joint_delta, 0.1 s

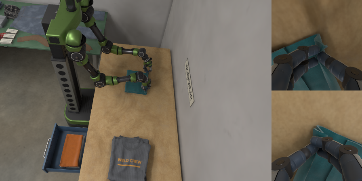R joints -5 17 87 10 -60 160, 655 -161 861, 10 -3 -99, -93 -36 -9, 0, tips 0 -5 145, 12 -2 144, -12 7 146. L joints -12 23 78 16 -58 154, 677 69 863, 10 -2 -99, 83 -55 10, 0, tips 0 9 146, 12 -4 146, -12 -3 147. Torso joints 641. Base. Camera 383 -1261 2432, 9 56 -82, 99 -1 10

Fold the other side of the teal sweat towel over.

R491447597485488510500t500527483i500486491m500477488 L502443607510479502500t500470482i500521488m500522487
